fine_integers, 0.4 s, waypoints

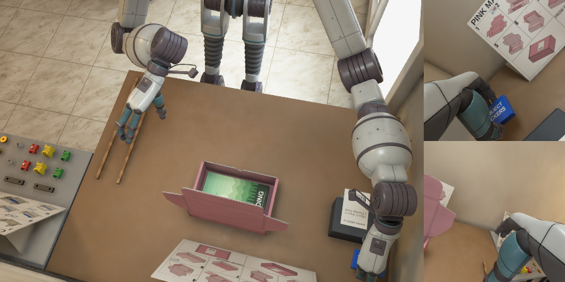R 595 -102 1042, 34 -8 -94, 84 -41 34, 119, tips 21 -14 152, 30 130 153, 6 131 155. L 794 613 894, 4 20 -98, -99 11 -2, 50, tips 21 -19 153, 30 -89 154, 6 -88 154. Base. Camera 1055 334 2087, -40 -19 -90, -28 96 -8
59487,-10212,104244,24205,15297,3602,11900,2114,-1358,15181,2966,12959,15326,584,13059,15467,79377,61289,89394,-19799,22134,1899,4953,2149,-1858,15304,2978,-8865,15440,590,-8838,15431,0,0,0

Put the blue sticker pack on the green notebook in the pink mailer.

59509,-10184,104195,24206,15299,3595,11900,2118,-1355,15183,2962,12899,15346,586,13062,15434,78528,61269,93451,-22321,19886,2159,3491,2229,-3331,15123,2963,-7825,15241,599,-8295,15298,-3,0,-1
